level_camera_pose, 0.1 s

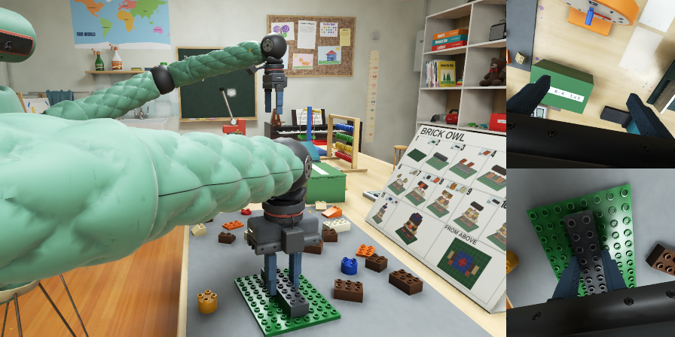R 47 322 529, 0 100 0, 94 0 34, 30. L 70 63 1203, 0 100 0, -26 0 97, 110. Camera 358, 0 22 98, 100 1 0
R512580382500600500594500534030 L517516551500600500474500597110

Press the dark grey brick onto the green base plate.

R512582382500600500594500534000 L518516551
